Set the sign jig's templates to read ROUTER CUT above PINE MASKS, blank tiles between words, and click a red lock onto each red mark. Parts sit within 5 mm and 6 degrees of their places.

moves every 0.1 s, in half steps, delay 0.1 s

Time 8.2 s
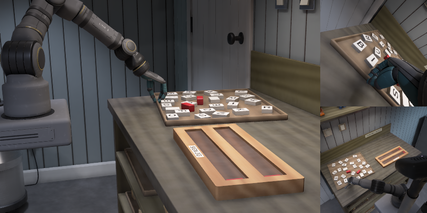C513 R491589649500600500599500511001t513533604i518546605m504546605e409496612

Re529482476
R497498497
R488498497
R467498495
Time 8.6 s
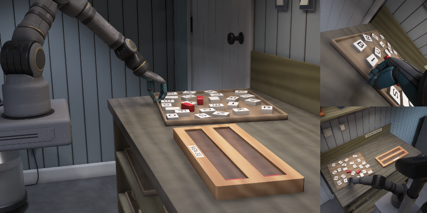C513 R490589649500600500599500511001t513533604i518546605m504547606e412494609

R444498493
R419498491
R405498489
R395498487
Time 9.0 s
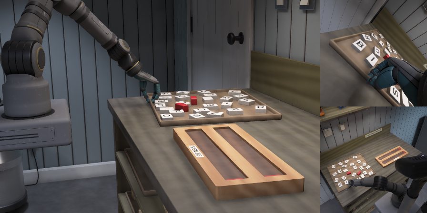C513 R481589648500600500599499511001t513533604i518546605m504547606e403491609

R392498486
R392498486
R395498487t503518492m500490495
R406498488
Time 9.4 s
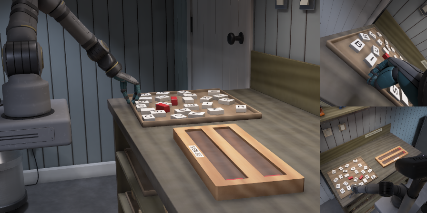C513 R462589646501600500599499511001t512533604i518546605m504548606e389488605

R423498489
R448498493
R471498494t503514495i499490496m501492497
R488498497t501505499i500497499m500497499
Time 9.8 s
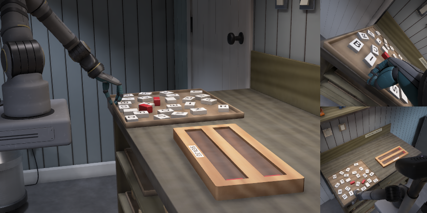C513 R449589645501600500599499511001t512533604i518546605m503548606e382487601

Rt500499500i500501500m500501500
Ri500502500m500501500
Rt500498500i500502500m500502500
Rt500498500i500502500m500502500
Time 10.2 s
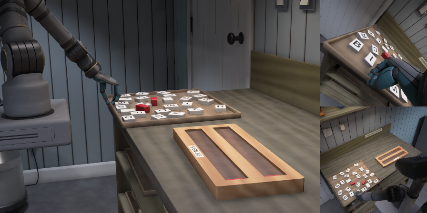C513 R448589645500600500599500511005t512531604i519548606m503550606e382487601

Rt500495500i500505500m500505499
Rt501493500i499507500m500506499
Rm500504499
hold
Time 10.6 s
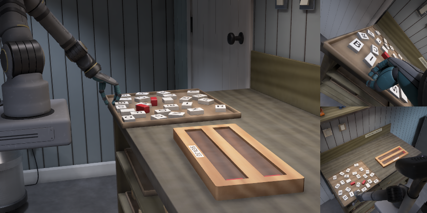C513 R448589645500600500599500511016t512526604i518554605m503555605e382487601

Rm501500500
hold
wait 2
R502488499e510488489
R502474499e514482478
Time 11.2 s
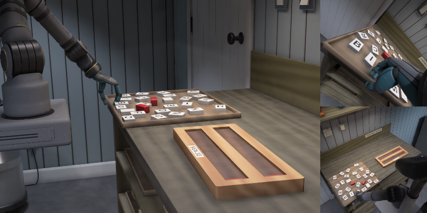C513 R448589645500600500599500511019t512524604i518556606m504556605e382487600

R504460500500496500500e518474468
R510450507500490500500e520472462
R521448521500474500500e533472465
R535452537501458502500t500497500i500502500m500502500e547476472
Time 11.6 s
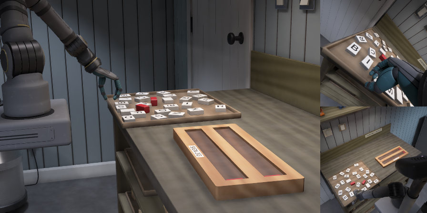C513 R449582646500600500599500515019t512524604i518556606m504556605e386482594

R550464552501440502500t500492500i500508500m500508500
R557476562500428500500t500489500i500510500m500510500
R559486561500428500500m500508500
R554494556502434499500e595504501
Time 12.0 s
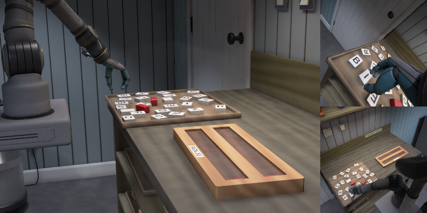C513 R457576655500600499587501549036t512515605i518564606m504564605e399480593

R551498554502440499500e598510497
R550506552502440499500e608520495
R550512552501438502500e620530489
R549516554503438503500e629544485
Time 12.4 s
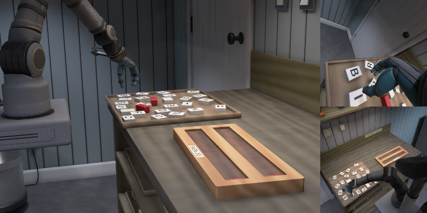C513 R466577664501600498563501578041t512512604i518566606m504566605e417483592

R551520558503436503500
R546518554503442503500
R535516539503456503500
R522512523503472501500
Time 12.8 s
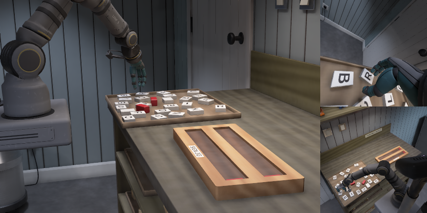C513 R475580674500600499531501595041t512512604i518566606m504566605e437493591

hold
hold
hold
hold
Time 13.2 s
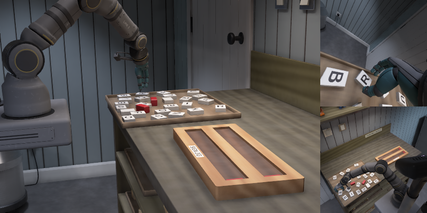C513 R476581676500600500522500597041t512512604i518566606m504566605e440496590

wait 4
R499508498
R499516498
R501524497
R501524497
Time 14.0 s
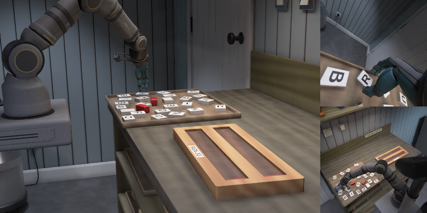C513 R476583676500600500523500597041t512512604i518566606m504566605e441497591

R502518499
R502512499
hold
R501502497
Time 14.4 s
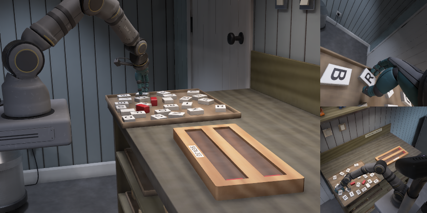C513 R476586676500600500523500597041t512512604i518566606m504566605e442498591

R500500496
R498500492
R498498490
R498498490
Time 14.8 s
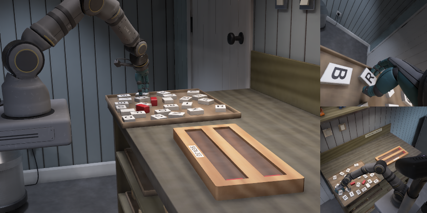C513 R476587676500600500523500597041t512512604i518566606m504566605e442498591

hold
hold
R502500504
R502502505
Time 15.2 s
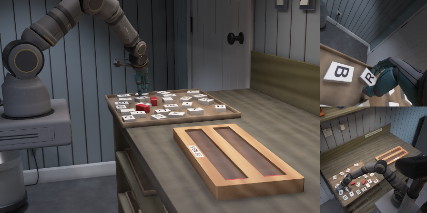C513 R476587675500600500523500597041t512512604i518566606m504566605e442497590

R502506505
R501508502t500503500i500497500m500497500
R502508499t500506500i500495500m500495500
Ri500494500m500495500
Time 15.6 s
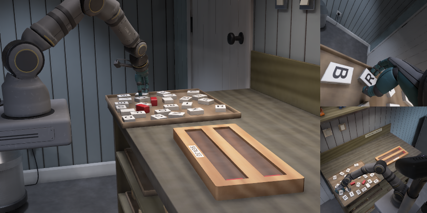C513 R476588676500600500523500597039t512513604i518565606m504565605e442498591

R502502499t500505500i500494500m500495500
Rt500504500i500494500m500495500
R499500498t500501500i500498500m500499500
Rt501507499i500496499m500499499
Rt501512498i500493498m500498499
